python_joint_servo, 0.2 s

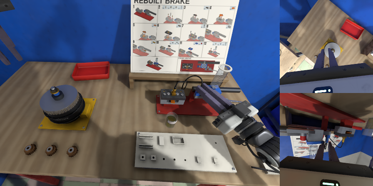R joints -22 50 -3 123 -163 -2 26, 495 -236 123, 89 46 0, -46 89 0, 17. L joints 146 53 -125 103 -73 95 -95, 453 344 287, 18 19 -97, 71 -70 -1, 17. Torso joints 333. Base. Head 0 48. Camera 149 0 481, 67 0 -74, 0 -100 0
right.servo_j([-0.386, 0.868, -0.058, 2.151, -2.847, -0.027, 0.460])
right.gripper.move(0.017)
left.servo_j([2.545, 0.922, -2.188, 1.791, -1.266, 1.654, -1.657])
left.gripper.move(0.017)
torso.move(0.333)
base.move(0.000, 0.000, 0.000)
head.move(0.000, 0.836)

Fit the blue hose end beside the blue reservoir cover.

right.servo_j([-0.407, 0.875, -0.040, 2.161, -2.842, -0.030, 0.462])
left.servo_j([2.545, 0.923, -2.188, 1.792, -1.266, 1.654, -1.657])
head.move(-0.001, 0.836)
